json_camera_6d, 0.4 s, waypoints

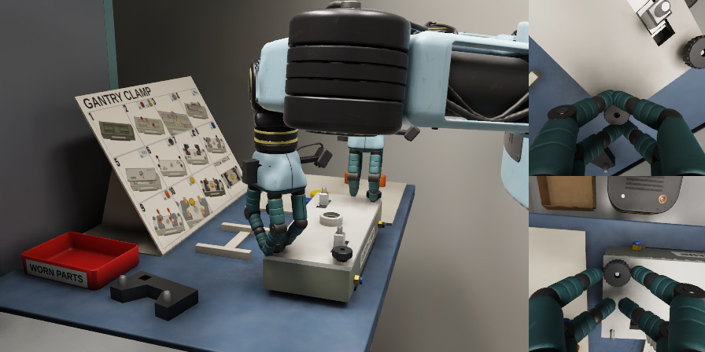R 186 26 1013, 0 96 27, -26 26 -93, 28, tips 18 -22 130, 19 22 131, -19 9 127, -19 -9 127. L 16 92 775, 0 96 26, 50 23 -84, 0, tips 19 1 127, 19 -7 131, -19 0 127, -19 9 132. Base. Camera 370, 0 -96 -26
{"right": {"position": [0.186, 0.026, 1.013], "rotation": [0.967, 0.069, -0.246, -0.256, 0.256, -0.932], "gripper": 0.028, "thumb": [0.018, -0.022, 0.130], "index": [0.019, 0.022, 0.131], "middle": [-0.019, 0.009, 0.127], "ring": [-0.019, -0.009, 0.127]}, "left": {"position": [0.016, 0.092, 0.775], "rotation": [0.867, -0.134, 0.481, 0.499, 0.228, -0.836], "gripper": 0.000, "thumb": [0.019, 0.001, 0.127], "index": [0.019, -0.007, 0.131], "middle": [-0.019, 0.000, 0.127], "ring": [-0.019, 0.009, 0.132]}, "base": [0.000, 0.000, 0.000]}

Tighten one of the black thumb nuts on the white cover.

{"right": {"position": [0.198, 0.028, 1.007], "rotation": [0.901, -0.115, 0.418, 0.434, 0.246, -0.867], "gripper": 0.022, "thumb": [0.018, -0.017, 0.132], "index": [0.019, 0.019, 0.131], "middle": [-0.019, 0.016, 0.132], "ring": [-0.019, -0.017, 0.131]}, "left": {"position": [0.016, 0.091, 0.774], "rotation": [0.434, -0.239, 0.869, 0.901, 0.114, -0.419], "gripper": 0.016, "thumb": [0.018, 0.017, 0.131], "index": [0.019, -0.015, 0.131], "middle": [-0.019, -0.017, 0.131], "ring": [-0.019, 0.015, 0.131]}, "base": [0.000, 0.000, 0.000]}
